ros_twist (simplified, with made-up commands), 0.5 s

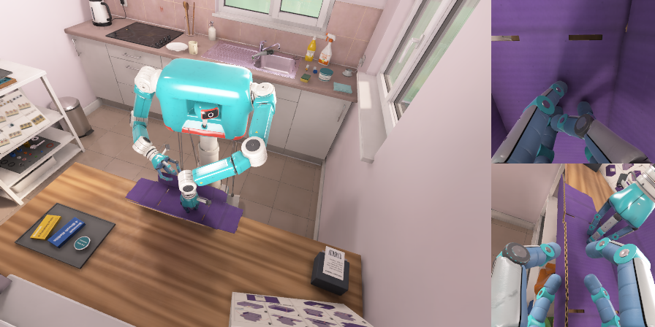R 315 -97 942, 43 83 -36, 83 -52 -21, 39, tips 0 -26 123, 26 0 123, 0 27 123, -27 0 124. L 453 17 882, -5 0 -100, 84 55 -4, 0, tips 0 -21 110, 18 0 130, 0 -26 131, -16 0 131. Base. Camera 1042 236 1840, -69 0 -72, -10 99 10

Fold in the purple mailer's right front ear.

right_twist: {linear: {x: -0.093, y: -0.012, z: 0.010}, angular: {x: -0.33, y: -0.59, z: 0.24}}
right_gripper: {position: 0.016}
right_thumb: {thumb_x: 0.000, thumb_y: 0.024, thumb_z: 0.000}
right_index: {index_x: -0.026, index_y: 0.000, index_z: 0.000}
right_middle: {middle_x: 0.000, middle_y: -0.026, middle_z: 0.000}
right_ring: {ring_x: 0.026, ring_y: 0.000, ring_z: -0.001}
left_twist: {linear: {x: 0.000, y: 0.000, z: 0.000}, angular: {x: 0.00, y: 0.00, z: 0.00}}
left_gripper: {position: 0.000}
left_thumb: {thumb_x: 0.000, thumb_y: 0.000, thumb_z: 0.000}
left_index: {index_x: 0.000, index_y: 0.000, index_z: 0.000}
left_middle: {middle_x: 0.000, middle_y: 0.000, middle_z: 0.000}
left_ring: {ring_x: -0.004, ring_y: 0.000, ring_z: 0.000}
cmd_vel: {linear: {x: 0.000, y: 0.000}, angular: {z: 0.000}}
